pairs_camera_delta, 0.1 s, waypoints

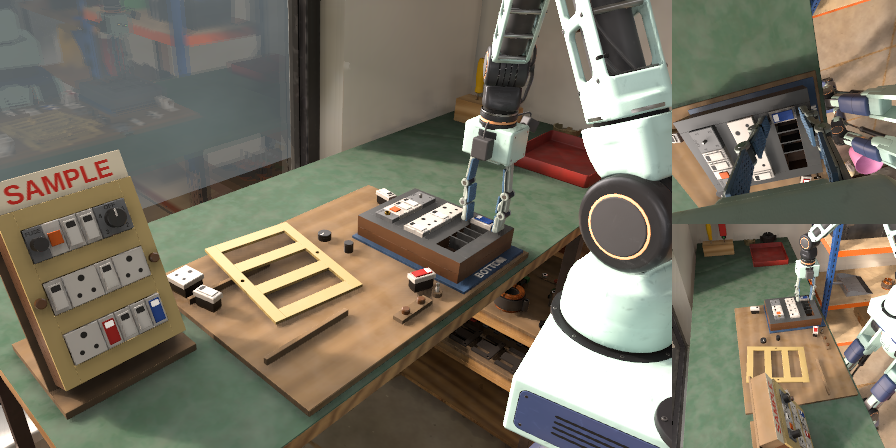R 280 -18 1121, -1 87 49, 71 35 -61, 54. Base. Camera 611, 2 -87 -49

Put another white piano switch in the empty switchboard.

position x=+0 y=-17 z=-10 rotation rx=+0.0 ry=+0.6 rz=+0.3 | base forward=+0 left=+0 turn_left=+0.0
